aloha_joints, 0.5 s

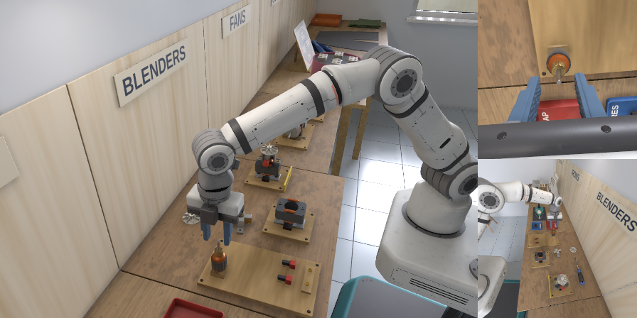R joints -47 38 75 0 67 126, 495 460 132, 0 0 -100, -98 -19 0, 38. Torso joints 386. Camera 185 915 695, 41 -73 -55, -87 -49 0
[-0.815, 0.672, 1.302, -0.003, 1.170, 2.201, 0.35, 0.386]

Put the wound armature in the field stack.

[-0.817, 0.710, 1.362, -0.003, 1.072, 2.203, 0.35, 0.386]
